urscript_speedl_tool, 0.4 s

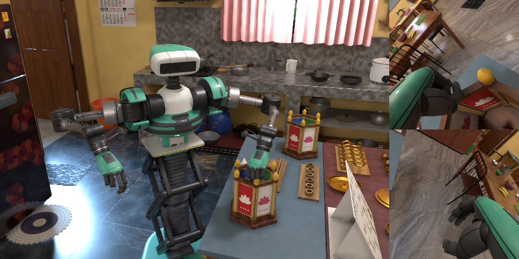R -296 700 1078, 0 100 0, 67 0 -74, 34, tips 15 22 124, 24 71 125, 6 71 125, -10 40 66, -21 39 60. L 236 804 1273, 0 100 -1, 54 1 84, 0, tips 35 -65 102, 21 -42 64, 6 -40 64, -10 -37 59, -22 -37 55. Base. Camera 1031, -1 40 92, 100 2 0

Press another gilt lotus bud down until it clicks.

speedl(in_tool([0.000, 0.000, 0.000, 0.00, 0.00, 0.00]), a=5) # right
rq_move(163) # right
set_thumb([0.000, 0.000, 0.000]) # right
set_index([0.000, 0.000, 0.000]) # right
set_middle([0.000, 0.000, 0.000]) # right
set_ring([0.000, 0.000, 0.000]) # right
set_little([0.000, 0.000, 0.000]) # right
speedl(in_tool([0.045, 0.009, -0.099, -0.01, 0.00, 0.22]), a=5) # left
rq_move(255) # left
set_thumb([0.000, 0.000, 0.000]) # left
set_index([0.000, 0.000, 0.000]) # left
set_middle([0.000, 0.000, -0.003]) # left
set_ring([0.001, -0.001, -0.002]) # left
set_little([0.000, 0.000, 0.000]) # left
set_base([0.000, 0.000, 0.000])
